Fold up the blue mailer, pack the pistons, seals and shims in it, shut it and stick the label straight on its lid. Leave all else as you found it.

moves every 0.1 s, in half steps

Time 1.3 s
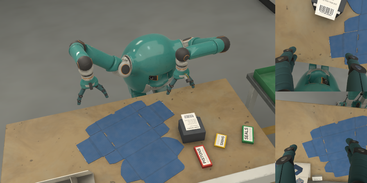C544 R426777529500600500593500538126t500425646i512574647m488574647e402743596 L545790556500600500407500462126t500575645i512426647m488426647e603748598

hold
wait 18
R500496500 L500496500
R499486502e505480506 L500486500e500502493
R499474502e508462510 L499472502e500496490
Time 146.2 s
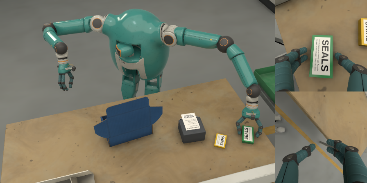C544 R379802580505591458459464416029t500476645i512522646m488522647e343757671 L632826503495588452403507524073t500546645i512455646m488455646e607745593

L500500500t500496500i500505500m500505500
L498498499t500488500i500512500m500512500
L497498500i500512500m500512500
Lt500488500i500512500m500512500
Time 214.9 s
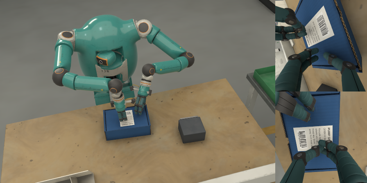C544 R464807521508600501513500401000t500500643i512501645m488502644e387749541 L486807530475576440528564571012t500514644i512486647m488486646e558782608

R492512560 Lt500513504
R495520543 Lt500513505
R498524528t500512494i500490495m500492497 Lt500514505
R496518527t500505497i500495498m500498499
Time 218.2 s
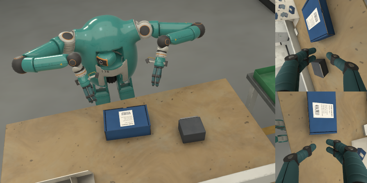C544 R425781534528593478512474404026t500478645i512521647m488521647e336737556 L511783560480574436523567571027t500522646i512479647m488479646e577755646

hold
L500502500
R500500500
hold
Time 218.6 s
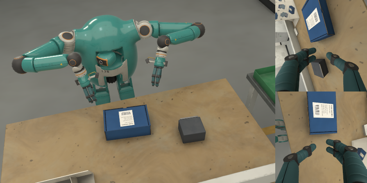C544 R425781534528593478512474404026t500478645i512521647m488521647e336737556 L511783560480574436523567571027t500522646i512479647m488479646e577755646

hold
hold
hold
hold
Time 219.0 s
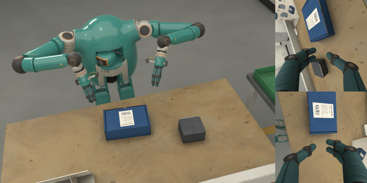C544 R425781534528593478512474404026t500478645i512521647m488521647e336737556 L511783560480574436523567571027t500522646i512479647m488479646e577755646

done
